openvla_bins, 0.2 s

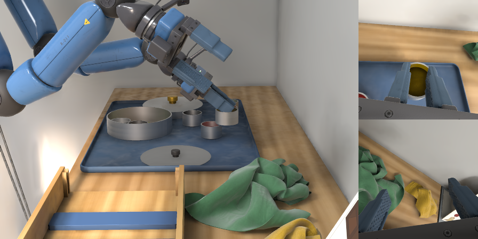R 61 -91 1080, 80 60 -7, 29 -49 -82, 94. L 119 -31 1459, 77 63 4, -18 27 -95, 27. Camera 491, -2 -96 -27

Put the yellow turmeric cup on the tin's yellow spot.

128 128 128 128 128 128 255 100 121 151 128 122 127 81
